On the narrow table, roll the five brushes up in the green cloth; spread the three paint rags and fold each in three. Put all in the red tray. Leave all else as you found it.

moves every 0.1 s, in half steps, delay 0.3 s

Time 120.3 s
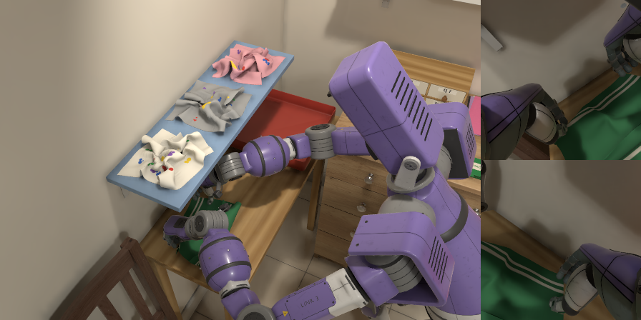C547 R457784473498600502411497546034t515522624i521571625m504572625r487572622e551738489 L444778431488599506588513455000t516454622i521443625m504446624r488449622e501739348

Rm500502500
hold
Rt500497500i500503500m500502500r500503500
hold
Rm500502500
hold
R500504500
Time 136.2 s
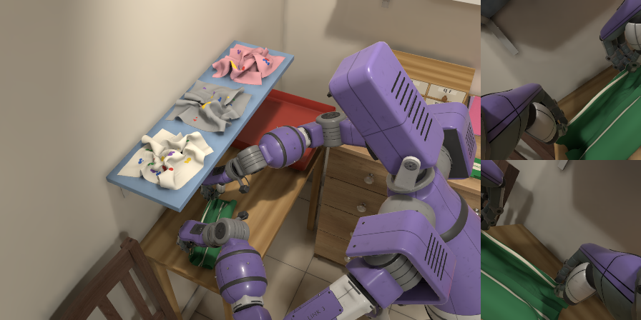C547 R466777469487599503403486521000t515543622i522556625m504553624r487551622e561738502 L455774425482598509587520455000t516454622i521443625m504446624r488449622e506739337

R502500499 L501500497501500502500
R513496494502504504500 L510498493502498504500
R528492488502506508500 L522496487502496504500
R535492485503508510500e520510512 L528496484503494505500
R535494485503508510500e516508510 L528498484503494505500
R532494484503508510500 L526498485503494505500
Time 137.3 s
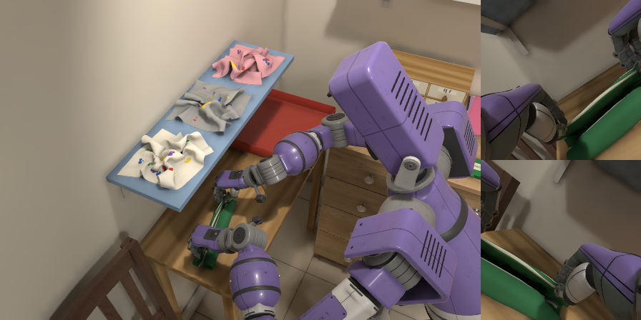C547 R476774464476597507407475528000t515543622i522556625m504553624r487551622e566742504 L463774420475596511588527462000t516454622i520443625m504446624r488449622e510740330

R529514486505504509500e513516498 L524516486505498509500
R527516486505504509500 L522516487503498510500
R521516489504502507500 L519518488501498506500
R516518492 L514518493502500504500
R513520494500500504500 L509520496502500504500
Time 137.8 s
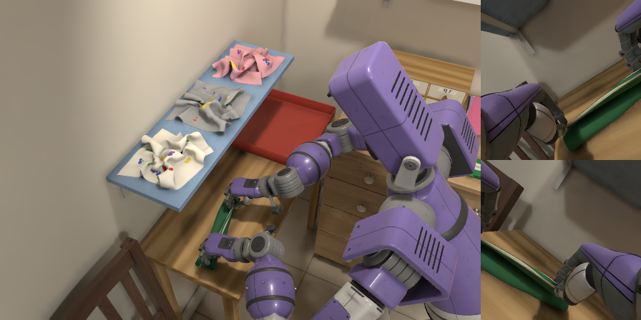C547 R483777460468594510411466530000t515543622i522556625m504553624r487551622e571748504 L469776416468594513587534465000t516454622i520443625m504446624r488449622e515742325

R511520495500500504500 L508520494502500504500e508502494
R511520495502500504500 L508520494502500504500e506500495
R509520495502500504500 L507520496502500504500
R505514497 L504514498
hold
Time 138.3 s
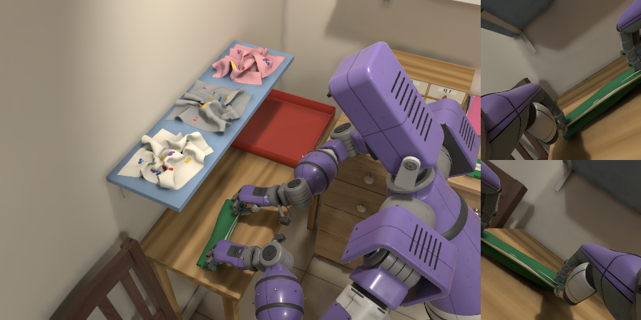C547 R488782457462591513414460530000t515543622i522556625m504553624r487551622e575752503 L473782414463592515585540467000t516454622i520443625m504446624r488449622e518744323

hold
hold
R499506503 L498506501
R499510503 L497510499
R498508501 L497508499
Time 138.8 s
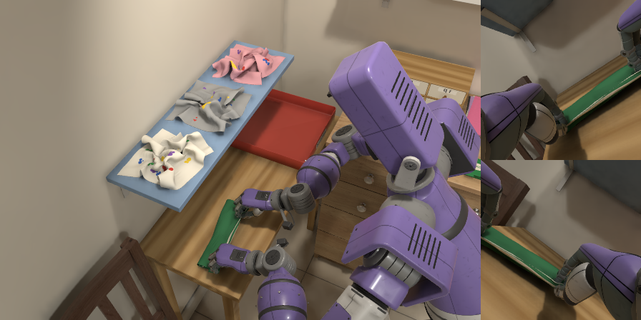C547 R489785456460591514414458530000t515543622i522556625m504553624r487551622e577754503 L474785414461591515585542467000t516454622i520443625m504446624r488449622e519744322

R500504500
hold
hold
hold
Rt502511496i499492497m501499499r500501500 L502500499t501493497i500509497m500503499r500499500
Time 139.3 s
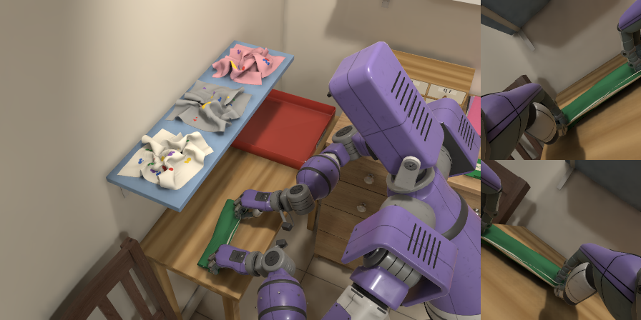C547 R489786456460591514414458530000t515543622i522556625m504553624r487551622e577754503 L474786414461591515585542467000t516454622i520443625m504446624r488449622e519745322

Rt501500500i499498499m500503500r500505500 Lt500503501i501503499m500498500r500495500
R502498499t500492502i499503500m500505501r500508500 L502500499t499510503i501499500m500495501r500492500
Rt500491502m500505502 L502500499t499512503i500498500
R502498499t500489502i500506501m500506501r500506500 L502498499t499510502i500494501m500495501r500494500
R504500500t500495500i500503500m500503500r500503500 L504498498t500504500i500497500m500498500r500498500
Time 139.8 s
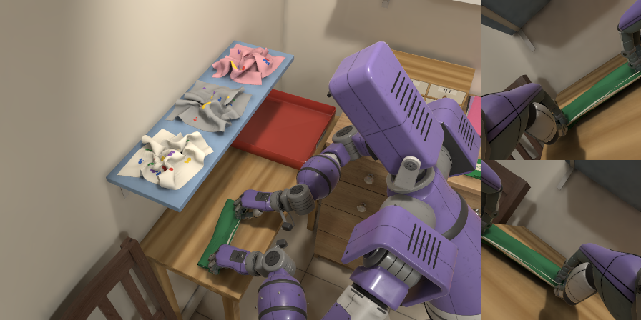C547 R489786456460591514414458530000t515543623i522556625m504554624r487553621e577755503 L474786414461591515585542467000t516455622i521443625m504446624r488447622e519745322

R504500498t500495500i500505500m500505500r500505500 Lt500505500i500495500m500495500r500495500
R504498498t500499500i500502500m500502500r500502500 L504500500t500502500i500499500m500498500r500498500
Rt500496500i500505500m500505500r500505500 L504498500t500505500i500495500m500495500r500495500
R504498500m500503500 L504496498
R512492496499500498500 L508492494499500498500
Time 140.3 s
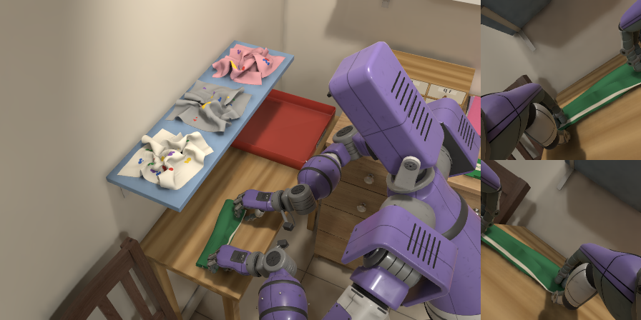C547 R490786456460591514414458530015t515531624i521562625m504562625r487562621e577755503 L475786413461591515585542467014t515467624i521439625m504439625r488438622e520745322

R518484495500500496500e496490506 L513486491498500496500
R520480495499500494500 L513480491497500495500
R519478497496500493500 L512478492496500493500
R515476504495502487500 L503476492494500487500
R512472510493504481500 L495472494493504481500
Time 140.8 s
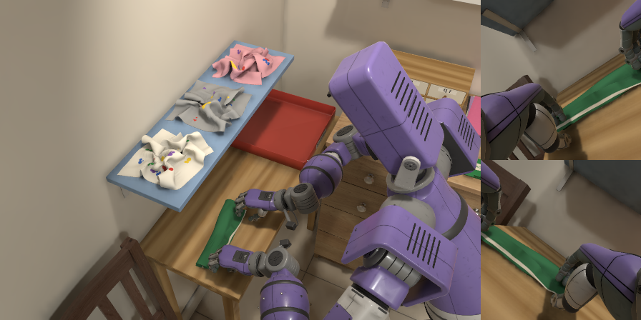C547 R493784456462591513414459530024t515527624i521566625m504566625r487567622e577754503 L477784412462591515585540467024t515472624i521434625m504434625r488433622e520743321

R510470515491504478500 L492470493491504478500
R511474517494504479500 L493472490492504479500
R507482510496502488500 L496482493
hold
L500500500
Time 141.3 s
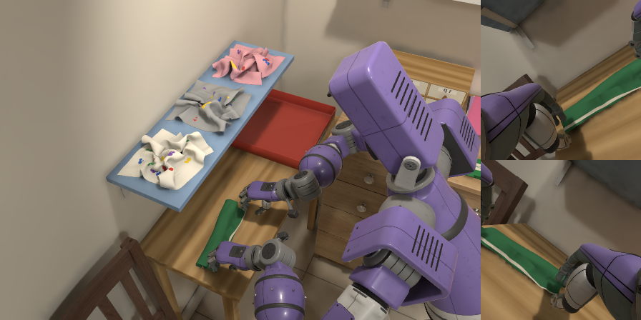C547 R497777457475596509410474534024t515527624i521566625m504566625r487567622e575750506 L478777410476597510589526463024t515472624i521434625m504434625r488433622e516737320

hold
R496500500499500498500t500497500i500502500m500503500r500502500 L500500500499500498500
R484500499499500494500 L500500500
R470500497497498490500i500502500
R462502497496498488500t500497500i500504500m500503500r500503500e470484490
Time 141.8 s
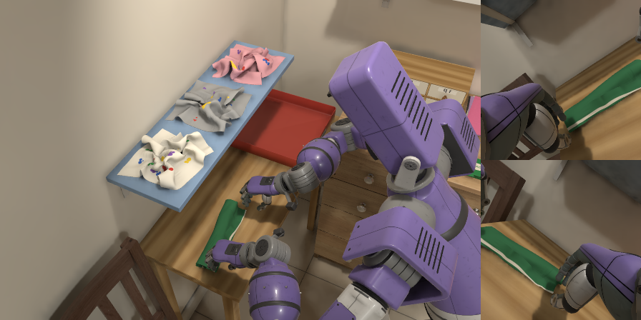C547 R498775458480598507409479535024t515527624i521567625m504566625r487567622e575749506 L477775409481598508590521462024t515472624i521434625m504434625r488433622e515735319

R462502497495498489500i500503500
R465500497495498489500t500495500i500505500m500505500r500505500
R467500497496498488500t500497500i500502500m500502500r500502500
R467502497497498490500t500495500i500505500m500505500r500505500
R467502497497498490500t500498500i500502500m500502500r500502500
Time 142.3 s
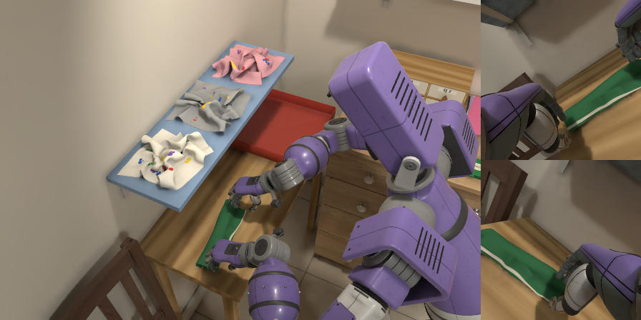C547 R490775457490599504407489534034t515523624i521571625m504571625r487572622e568746504 L477775409481598508590520462024t515472624i521434625m504434625r488433622e515735319

R467502497496498488500t500495500i500505500m500505500r500505500
R470502497495498489500t500498500i500502500m500502500r500502500
R471502497495498491500t500494500i500505500m500506500r500506500
R470504495497496490500t501498500i500502500m500502500r500502500
R475510495497496490500t501495500i500505500m500505500r500505500
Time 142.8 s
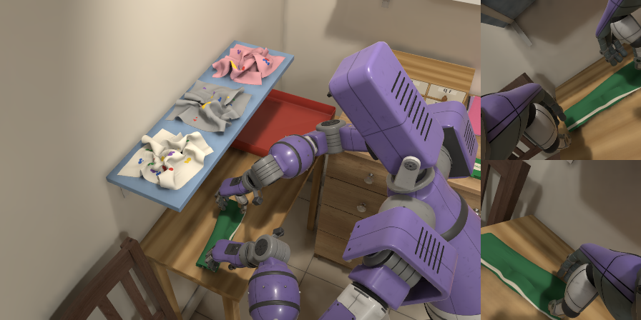C547 R482776456501600500405501533046t515517624i521577625m504577625r487578622e561743498 L477775409481598508590520462024t515472624i521434625m504434625r488433622e515735319

R477514494495498491500t500498500i500502500m500501500r500502500
R481516494496498493500t500495500i500504500m500504500r500505500
R485518496498498492500i500503500
R490518498
R496518500
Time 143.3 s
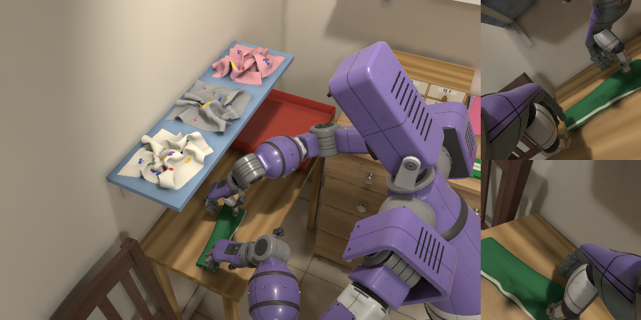C547 R475778455511599496405511530056t515512624i521582625m504582625r487583622e555740493 L477775409481598508590520462024t515472624i521434625m504434625r488433622e515735319

R500518500
R502518499
R500516500
R500514500
R500508500
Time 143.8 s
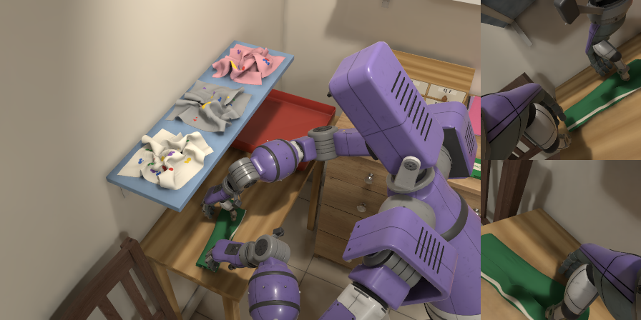C547 R473783454514599496405514529061t515509624i521585625m504585625r487586622e554741490 L477775409481598508590520462024t515472624i521434625m504434625r488433622e515735319

R500504500
hold
hold
R497500499502500504500
R494502501502500508500
R496504502503500510500e507502510
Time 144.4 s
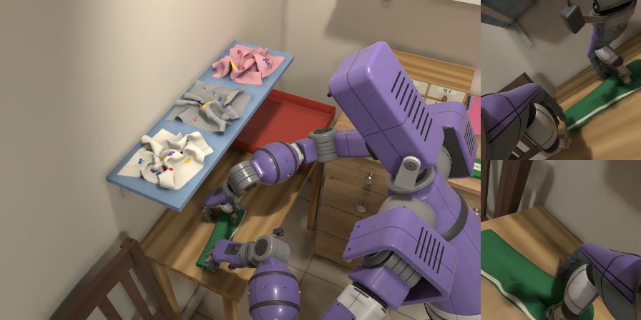C547 R473786454513599496405514529061t515509624i521585625m504585625r487586622e554742489 L477775409481598508590520462024t515472624i521434625m504434625r488433622e515735319

R500504500504500512500t500502500i500498500m500498500r500497500
R503502501t500507500i500496500
R504502500t500503500i500497500m500498500r500498500
Rt500503500i500498500r500494500
R502500499t500509499i500495500m500496499r500493500
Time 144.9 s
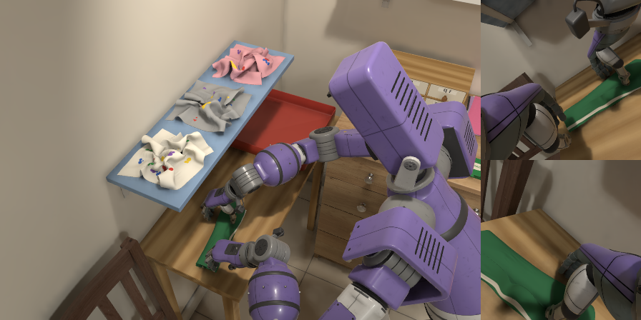C547 R472786455506600498405506529061t515509624i521585625m504584625r487585622e555743491 L477775409481598508590520462024t515472624i521434625m504434625r488433622e515735319

R504500498t500503500i500496500m500495500r500496500
Rt500504500i500497500m500498500r500496500
R502500499t500500501i500498500m500499500r500498500
R504500498t500503500i500495500m500495500r500496500
Rt500504500
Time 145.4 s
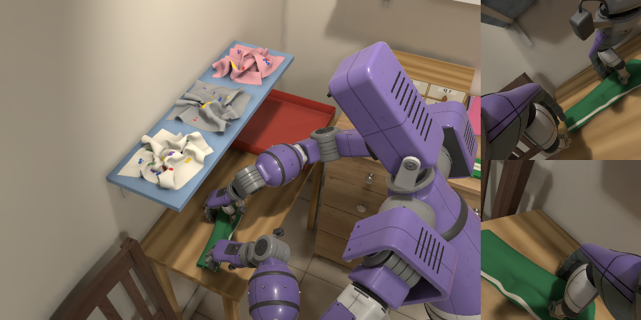C547 R473787454505600499405506529048t515517624i521579625m504581625r487578622e556744491 L477775409481598508590520462024t515472624i521434625m504434625r488433622e515735319

R502500499m500495500
Rt500505499i500498500m500499500r500496500
Rt501514497i500493499m500497499r500495500
Rt502521495i499489498m500495499
Rt501516496r500497500
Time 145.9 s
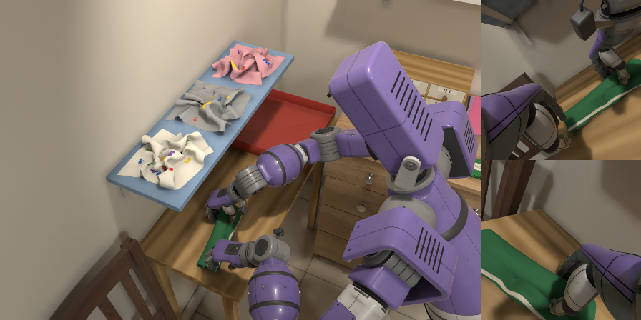C547 R474787454505600499405506529038t515520625i521573625m504574625r487573622e556744492 L477775409481598508590520462024t515472624i521434625m504434625r488433622e515735319

Rt501509499i500493499m500497500r500497500
Rt500503500i500495499r500497500
R501504502t501501500i500497500r500497500
Rt499500500i500497500
Rr500498500
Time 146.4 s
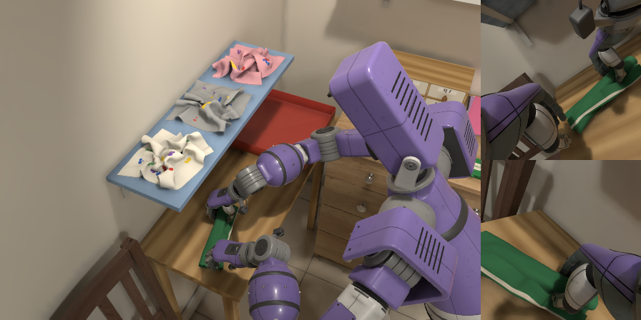C547 R474786454505600498405505529023t515531623i521568625m504569624r487568622e556744492 L477775409481598508590520462024t515472624i521434625m504434625r488433622e515735319

Rt500505499i500495499m500499500
Rt501510498i500492499m500497500
Ri500492498
Rt501510497i500491498m500497499r500499500
Rt501511497m500497499r500498500
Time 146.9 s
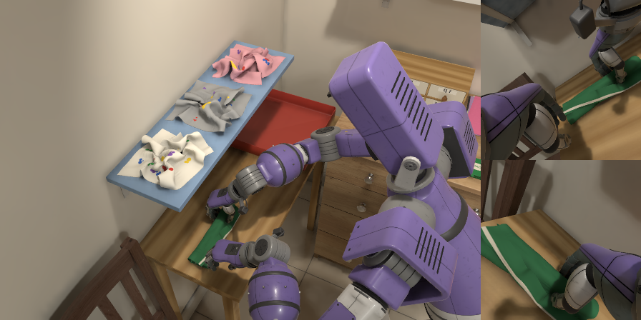C547 R474786454505600498405505529023t515530623i521568625m504568625r487564622e557744492 L477775409481598508590520462024t515472624i521434625m504434625r488433622e515735319

hold
Ri499491498
hold
R502498499502500504500
R502490499502502508500
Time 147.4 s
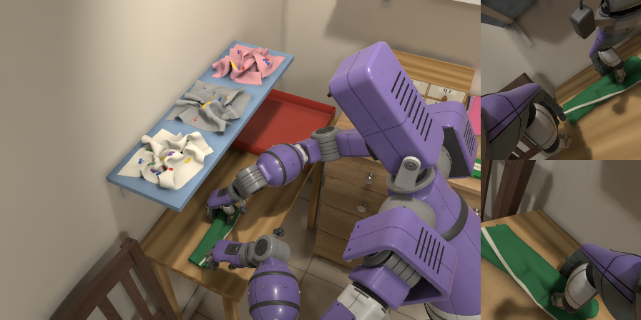C547 R474786454505600498405505529021t516531623i521568625m504566624r487562622e557744492 L477775409481598508590520462024t515472624i521434625m504434625r488433622e515735319

R502486499503502510500i500491498
R503484501504502512500
R504484500505504513500
R504486500506504517500
R505488502507506519500
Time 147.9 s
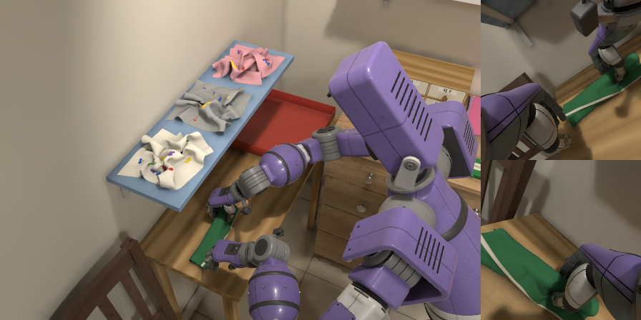C547 R474784454499600500405499530020t515532623i521567625m504566624r487562622e557744493 L477775409481598508590520462024t515472624i521434625m504434625r488433622e515735319

R506488504507506519500
R507490501507506519500
R507490501507506519500
R508490503507506519500e512506510
R509490504507506519500e512504510
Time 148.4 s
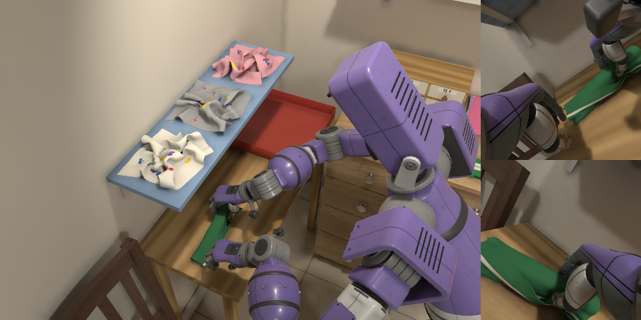C547 R475781455485599506407483534020t515532623i521567625m504566624r487562622e561747495 L477775409481598508590520462024t515472624i521434625m504434625r488433622e515735319

R506494504505504513500
hold
hold
hold
hold
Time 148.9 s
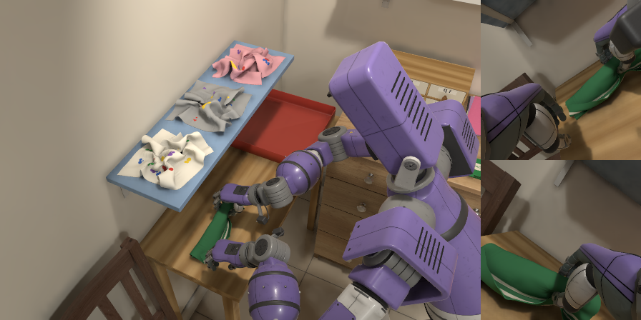C547 R476778456469594514414466537019t514532623i521566625m504565624r487562622e564749496 L477775409481598508590520462024t515472624i521434625m504434625r488433622e515735319

hold
hold
hold
hold
hold
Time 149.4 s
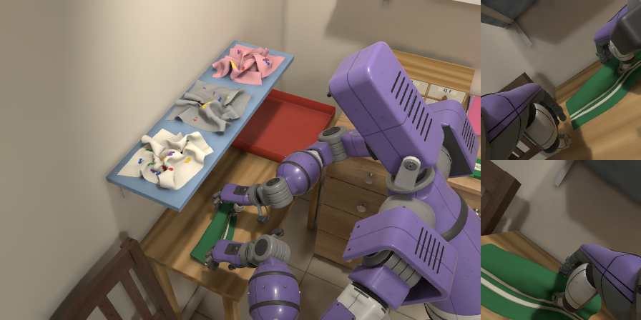C547 R476778456469594514414466537019t514532623i521566625m504565624r487562622e564749496 L477775409481598508590520462024t515472624i521434625m504434625r488433622e515735319

hold
R498506501497500495500
R498514501495498489500
R498516501493498486500
R498516501495500485500
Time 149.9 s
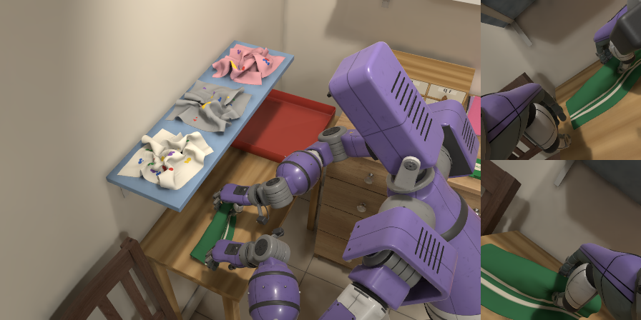C547 R476778456469594513413467537019t514532623i521566625m504565624r487562622e564749496 L477775409481598508590520462024t515472624i521434625m504434625r488433622e515735319

R497516499495498485500
R496516502495498485500i500492498m500498500r500499500
R497520504495498485500t495506498i500493498m500499500
R498514501494498487500t497507498i500494499
R500508500495498491500t498505499m500499500r500499500
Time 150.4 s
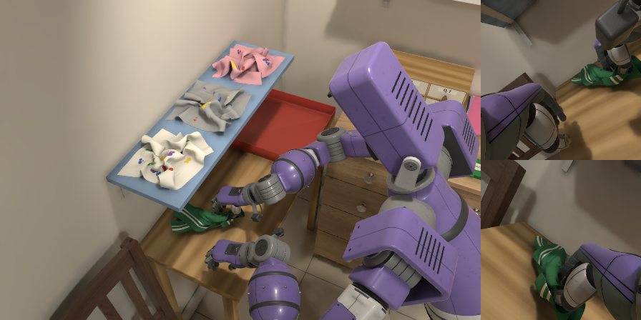C547 R476783455483598507409481538014t520535622i520565625m504564624r487562622e562748495 L477775409481598508590520462024t515472624i521434625m504434625r488433622e515735319

Ri500497499
Rt499504499i500496499m500498500r500498500
hold
Rt499504499m500498500r500498500
Ri500496499
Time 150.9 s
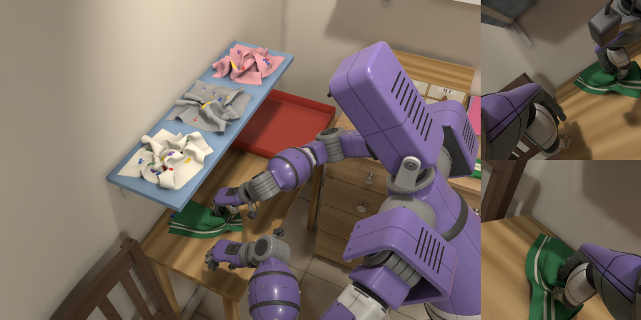C547 R476785456490599504408490537006t517541621i520560624m504563624r487561622e561748494 L477775409481598508590520462024t515472624i521434625m504434625r488433622e515735319

hold
Rt500504499i500495499m500499500r500499500
hold
R498502501t500505499m500499500r500499500
Ri500495499m500499500r500499500
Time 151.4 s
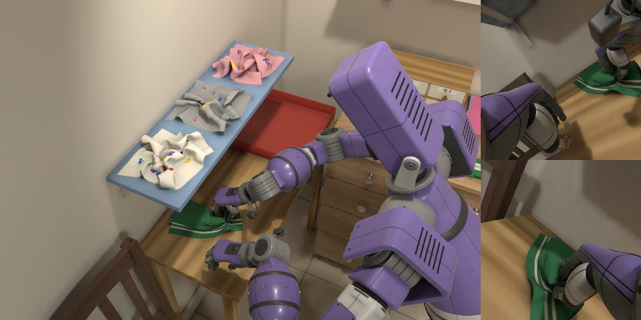C547 R476785456490599504408490537003t517542621i521559624m504560624r487558622e561748494 L477775409481598508590520462024t515472624i521434625m504434625r488433622e515735319

Rt499502499i500497499r500501500
Rt499495501i500501500m500502501r500504500
Rt498486503i500508501m500508502r500510500
Rt498485503i500509501m500508501
Rt499485502i500508500
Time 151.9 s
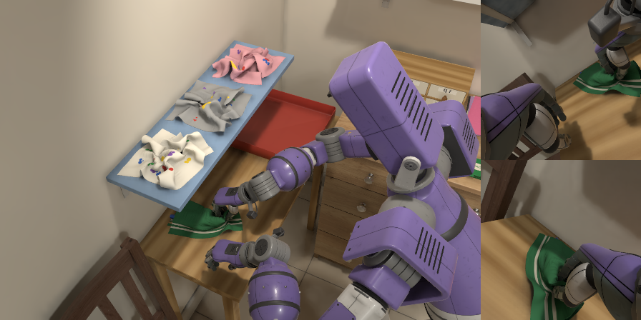C547 R476785456490599504408490537003t517541622i521559624m504559624r487558622e561747494 L477775409481598508590520462024t515472624i521434625m504434625r488433622e515735319

Rt499490501i500505500
Rt500497500
Ri501504501m500502500r500502500
Rt500499499i501506500m500504500r500505500
Rt500498500i501506500
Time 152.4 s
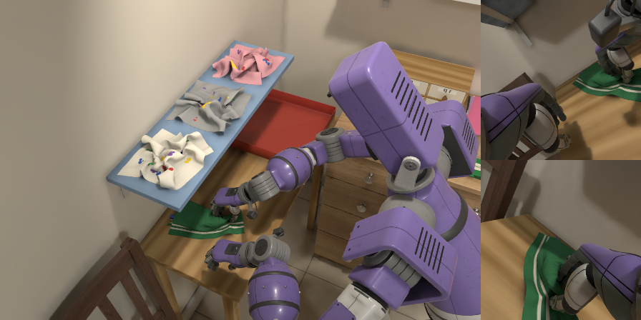C547 R476785456490599504408490537029t515524625i521568625m504567625r487567622e561748494 L477775409481598508590520462024t515472624i521434625m504434625r488433622e515735319

Ri500504500
Rt500497500i500504500m500503500r500503500
Rt500496500i500505500m500505500r500504500
R498498501m500504500
Ri500501500
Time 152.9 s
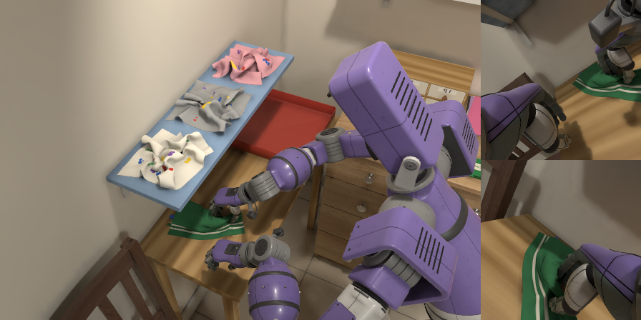C547 R476785456490599504408490537036t515522624i521575625m504571625r487572622e561748494 L477775409481598508590520462024t515472624i521434625m504434625r488433622e515735319

Rt500497500m500502500r500502500
Rt500495500i499502500m500504500r500505500
hold
hold
Ri500501500m500502500
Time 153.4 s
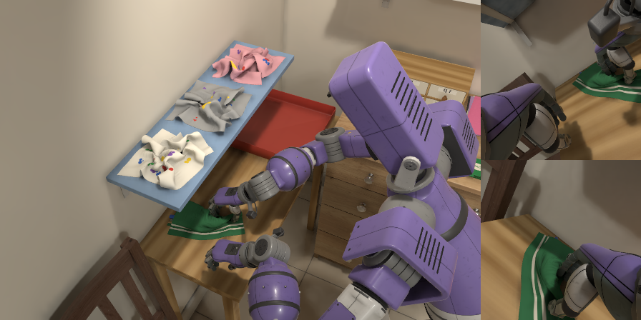C547 R476785456490599504408490537046t515517624i521578625m504577625r487577622e561747494 L477775409481598508590520462024t515472624i521434625m504434625r488433622e515735319

Rt501495500i500504500m500505500r500504500
hold
R500498500
Rt500499500
hold
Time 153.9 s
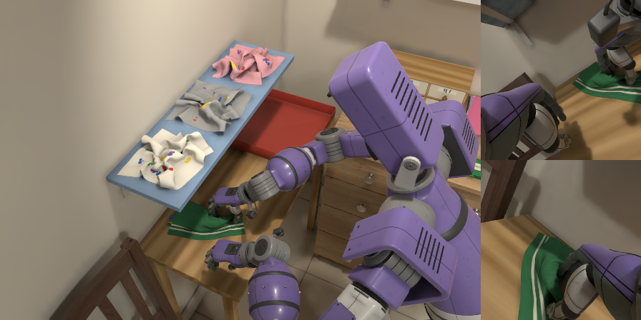C547 R476785456490599504408490537056t515511624i521582625m504583625r487583622e561747494 L477775409481598508590520462024t515472624i521434625m504434625r488433622e515735319

hold
R499494498499502498500
R499488498497500495500
R497482499497500490500
R496482497497500490500
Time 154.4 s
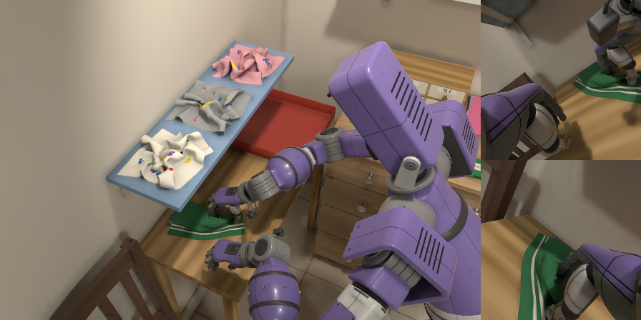C547 R476785456491599504408490537060t515509624i521584625m504584625r487584622e561747494 L477775409481598508590520462024t515472624i521434625m504434625r488433622e515735319

R494484483495500491500
R487484471495500491500e470480477
R483486457496500488500
R483488453496500488500
R487492466
